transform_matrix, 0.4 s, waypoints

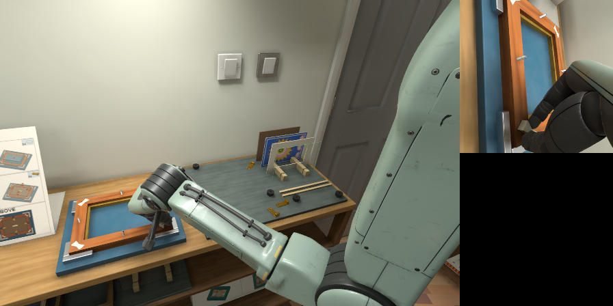R 511 128 63, 19 -44 -88, 85 52 -7, 1, tips 20 40 149, 22 67 150, 8 54 77, -14 52 68. Base. Camera 6 258 588, 71 -48 -52, -53 -85 5
matrix: -0.490 0.851 0.192 0.511 0.732 0.521 -0.439 0.128 -0.473 -0.074 -0.878 0.063; gripper: 0.001; thumb: 0.020 0.040 0.149; index: 0.022 0.067 0.150; middle: 0.008 0.054 0.077; ring: -0.014 0.052 0.068
base: 0.000 0.000 0.000

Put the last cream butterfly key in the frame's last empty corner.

matrix: -0.490 0.850 0.192 0.511 0.732 0.521 -0.439 0.128 -0.473 -0.075 -0.878 0.063; gripper: 0.009; thumb: 0.020 0.037 0.149; index: 0.021 0.077 0.150; middle: 0.008 0.051 0.083; ring: -0.014 0.049 0.077
